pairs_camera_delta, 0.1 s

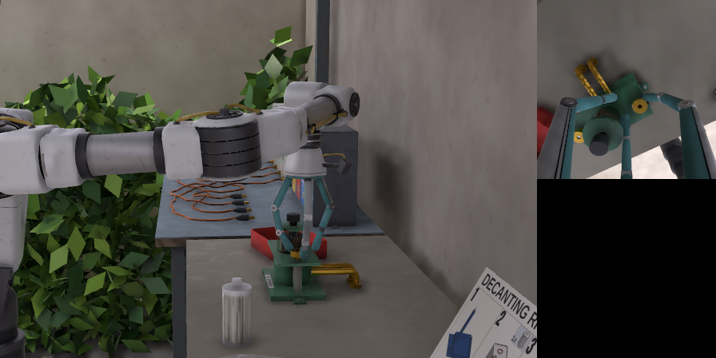R 71 137 1628, -1 98 18, -81 10 -57, 51, tips 0 -27 199, 30 26 201, -25 15 200. Camera 1377, 0 -98 -18

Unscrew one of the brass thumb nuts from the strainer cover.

position x=+1 y=+8 z=-42 rotation rx=+0.4 ry=-0.3 rz=-0.3 grip=-8 thumb thumb_x=+0 thumb_y=-1 thumb_z=+0 index index_x=-6 index_y=-14 index_z=-2 middle middle_x=+0 middle_y=+0 middle_z=+0
